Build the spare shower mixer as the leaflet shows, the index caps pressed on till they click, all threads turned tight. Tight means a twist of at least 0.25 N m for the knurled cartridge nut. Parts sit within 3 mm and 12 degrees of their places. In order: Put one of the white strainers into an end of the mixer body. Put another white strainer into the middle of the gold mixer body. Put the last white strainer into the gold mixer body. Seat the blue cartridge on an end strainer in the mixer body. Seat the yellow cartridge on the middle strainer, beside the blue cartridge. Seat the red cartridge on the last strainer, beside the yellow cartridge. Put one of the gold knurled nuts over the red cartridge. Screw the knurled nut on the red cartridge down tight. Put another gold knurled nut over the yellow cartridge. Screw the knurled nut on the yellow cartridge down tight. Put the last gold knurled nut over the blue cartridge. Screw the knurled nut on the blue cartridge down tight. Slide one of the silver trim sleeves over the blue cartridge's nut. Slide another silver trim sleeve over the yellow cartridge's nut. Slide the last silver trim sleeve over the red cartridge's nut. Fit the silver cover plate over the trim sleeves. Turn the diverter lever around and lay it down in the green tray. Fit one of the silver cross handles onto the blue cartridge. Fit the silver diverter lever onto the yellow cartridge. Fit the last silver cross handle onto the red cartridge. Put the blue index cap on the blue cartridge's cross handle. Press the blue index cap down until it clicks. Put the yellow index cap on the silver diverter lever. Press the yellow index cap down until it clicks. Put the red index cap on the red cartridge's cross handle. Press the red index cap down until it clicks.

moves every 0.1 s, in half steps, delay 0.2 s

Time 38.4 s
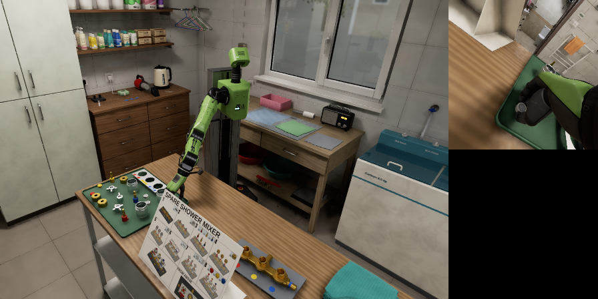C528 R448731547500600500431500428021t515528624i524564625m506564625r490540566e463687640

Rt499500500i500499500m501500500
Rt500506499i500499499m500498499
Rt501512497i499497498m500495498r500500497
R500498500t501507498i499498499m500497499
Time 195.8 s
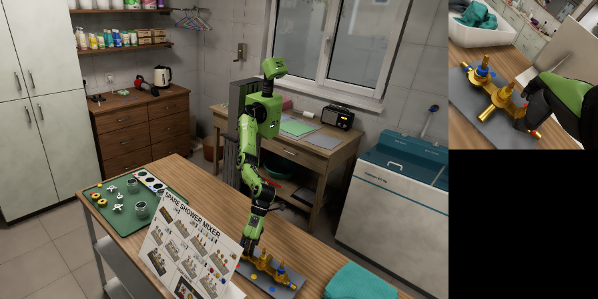C528 R538717459500600500454500411053t515512624i521580625m504580625r487581622e534677553

R462500523500522500500
R452502527500528500500r499493499
R456500535502530500500r499491500
R465500543502532500500m499493500r500492499
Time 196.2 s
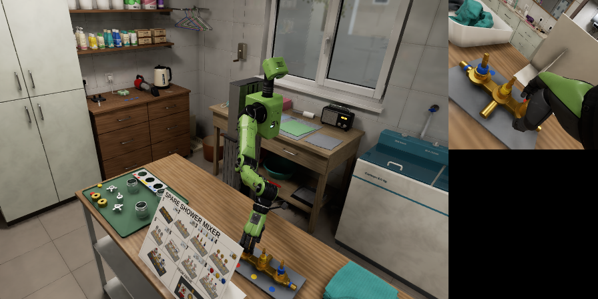C528 R536716462500600499446499416054t515514624i521580625m505585626r488587622e532681555

R472500522m499491499r500498500
R484500482502494500500i498489500m500494499r500501500
R499500458502476500500i499490500m500499500
R519500464500474500500i500496500m500501500
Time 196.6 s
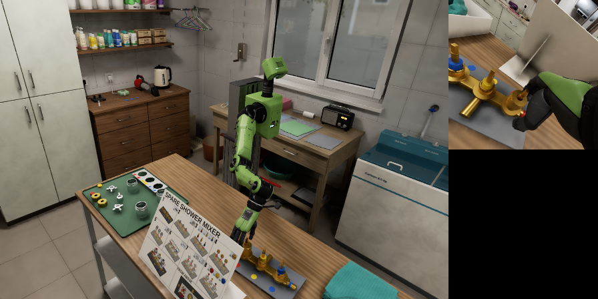C528 R529716467500600500434500425053t515514624i521584626m504579625r488578621e526683557

R530500476498476500500i500501500r500501500
R534498480498478500500
R540498489500482500500i500502500m500501500
R550500507500490500500
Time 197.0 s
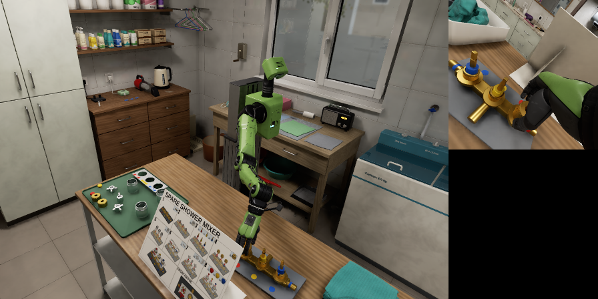C528 R533717459500600500449500414051t515514624i521579626m504580625r487580621e531678554

R532500518500500500500
R492500520500514500500
R472498516500516500500
R478500512500510500500r499494500
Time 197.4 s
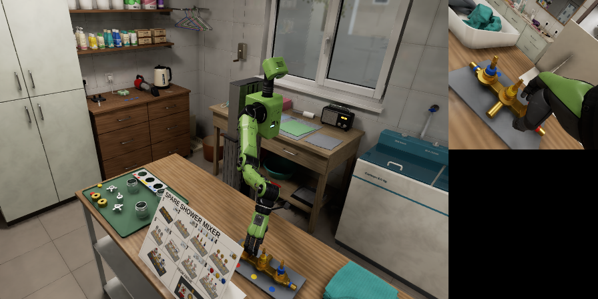C528 R541716461500600500453500412051t515514624i521580625m504580625r488584622e535679554

Rr499492500
Rm500498500r499490500
Rm500497500r499489499
R488500512502508500500m500496500r499488499
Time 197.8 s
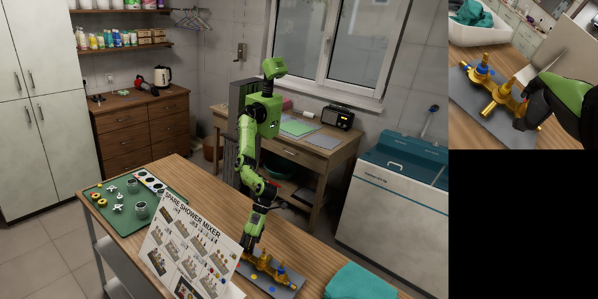C528 R537716462500600499449499414053t515514624i521580625m504583625r488587622e532681555

R472500522502520500500r499487499
R464500535500528500500m500494499r500487499
R467500542500532500500m499491499r501490499
R474500522502518500500m499489499r501500500
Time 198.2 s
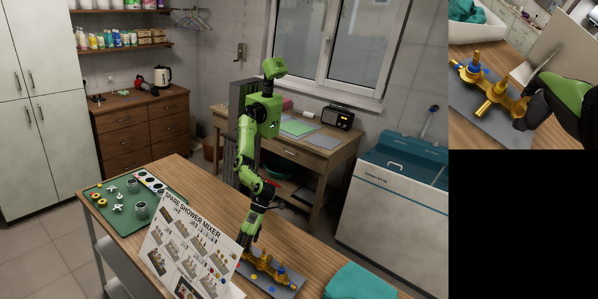C528 R533716464500600499442500419056t515514624i521582626m505586626r486579621e530681555

R486500480502492500500i499490500m500494499r500506501
R499500458502478500500i500490500m500501500r500507501
R517500464500476500500m500504500
R530500476500476500500i500500499r500502500
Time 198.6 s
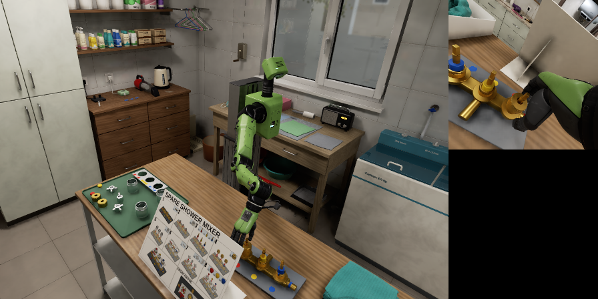C528 R529716464500600500438500421050t515514624i521580626m504576625r487577621e527682556

R534498480500478500500i500503500
R540498489498482500500
R552500507498488500500
R534500518500500500500
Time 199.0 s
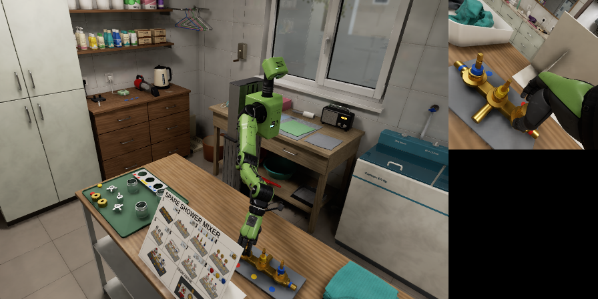C528 R535716459500600500452500412051t515514624i521579625m504580625r487580622e533676553

R492498520500514500500
R462498523500522500500
R450500529502528500500
R454500535502530500500r499491500
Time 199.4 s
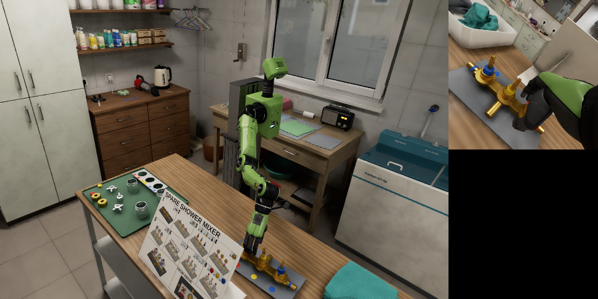C528 R539716461500600499450499413052t515514624i521580626m504580625r489587622e534680555

R465500543500532500500m499493500r500492499
R474500522i499495500m500491500r500498500
R484500482502494500500i498489500m500495500r500501500
R499500460502476500500i499490500m500499500
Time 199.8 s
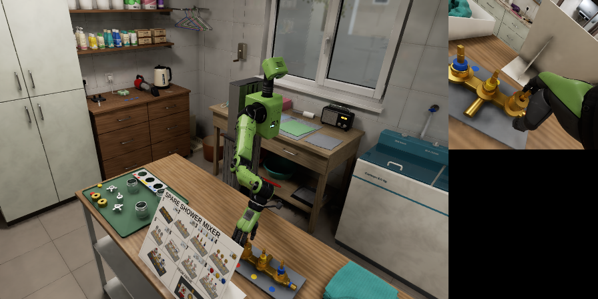C528 R530716467500600499434499425057t515514624i522589625m504581625r487579621e527683557

R517500464500474500500m500501500
R530500474500476500500i500501500
R534498480500478500500
R540498489498482500500
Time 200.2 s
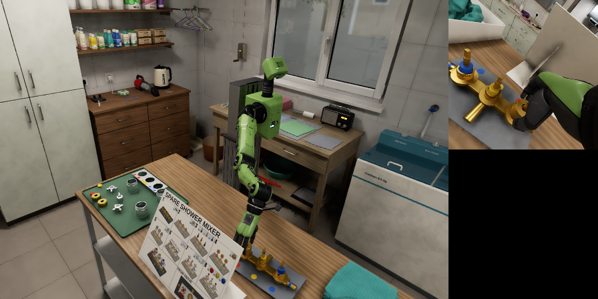C528 R531717461500600500446500416050t515514624i521577626m504579626r487580622e530679554

R550500507498490500500
R532500518500500500500
R492498520500514500500
R464498523500522500500
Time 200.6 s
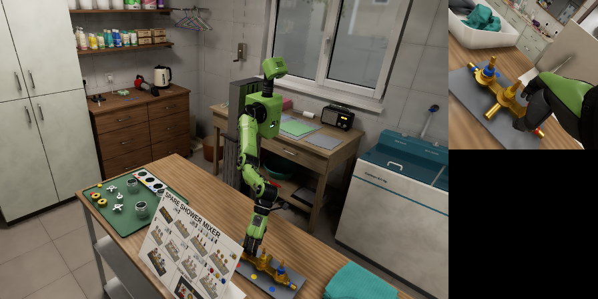C528 R541716460500600500455500411051t515514624i521580626m504580626r487581622e535678554

R452500529502528500500r499494500
R455500537502530500500r499491500
R465500543500532500500m499493499r499492499
R472500522m499491499r500498500
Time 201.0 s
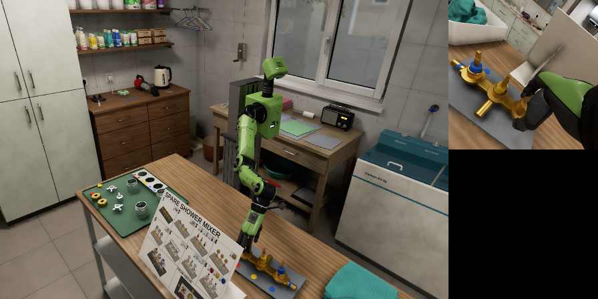C528 R534716464500600499442500419056t515514624i521582626m505587626r488583622e530681555

R484500482502494500500i499489500m500495499r500501500
R499500460502476500500i499490500m500499500
R519500464500474500500i500496500m500501500
R530500474500476500500i500501500r500501500
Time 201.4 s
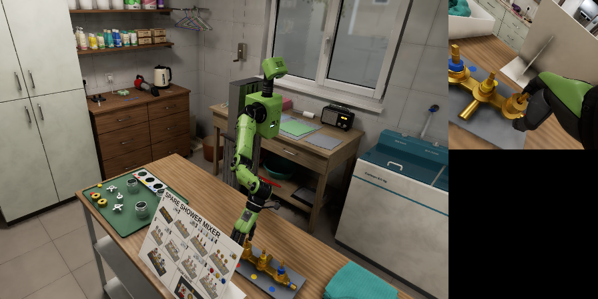C528 R529716464500600500438500422051t515514624i521580626m504579625r487580622e527682556

R534498480500478500500
R540498489498482500500
R550500507498490500500i500501500
R532500518500500500500
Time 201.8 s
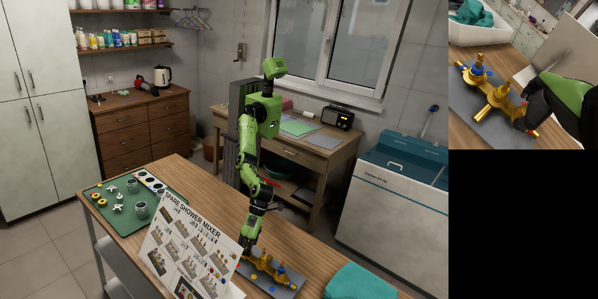C528 R535716459500600500453500412051t515514624i521579625m504580625r487581622e533676553

R492498520500514500500
R464498523500522500500
R452500527502528500500r499494500
R454500535502530500500r499491500
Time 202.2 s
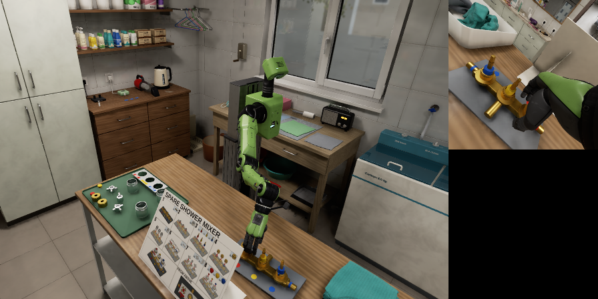C528 R539716461500600499450499413051t515514624i521580625m504580625r489587622e534680555

R465500543502532500500m499493499r500492499
R474502524m500491499r500499500
R484500482502494500500i499490500r500501500
R491500464500482500500i499490500m500499500
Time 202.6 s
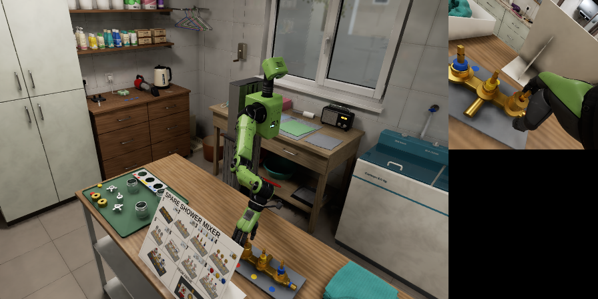C528 R530716467500600500434500425056t515514624i522589625m504581625r488578621e527683557

R498500476500488500500m500501500
Ri500500499m500502500r500501500
Ri500502500
hold
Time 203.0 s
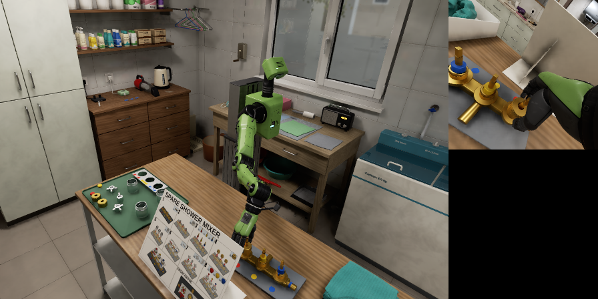C528 R529717462500600500440500420050t515514624i521578625m504579625r487580622e529679555

R506500496500496500500
R520500488500486500500
R532500482500480500500
R536498479498478500500
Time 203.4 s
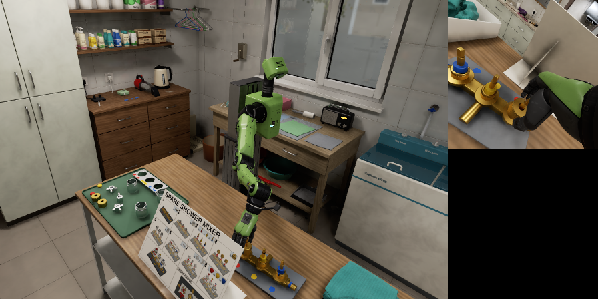C528 R529716462500600500442500418052t515514624i521580625m504580625r487581622e529679555

R540498489498482500500
R550500507500488500500
R532500520500500500500
R492500520500514500500
